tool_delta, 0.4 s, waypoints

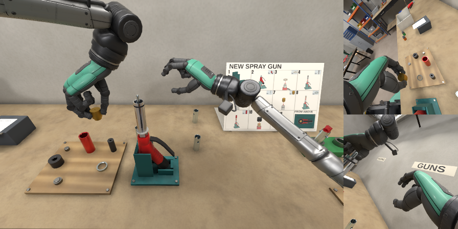R -3 197 446, -76 49 42, -43 -87 25, 45, tips 15 17 124, 23 77 125, 6 77 125, -10 40 66, -22 39 59. L -197 222 316, 0 100 0, 96 0 27, 17, tips 16 -29 125, 24 -61 126, 6 -62 125, -10 -42 56, -22 -41 51. Base. Head 0 22. Camera 1208, 0 59 81, 100 0 0

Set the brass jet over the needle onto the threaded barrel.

R500500500500500500501t500500500i500500500m500500500r500500501l501500500 L481553414499500495485t501487497i498508497m500505498r500499499l500500500 B500500500
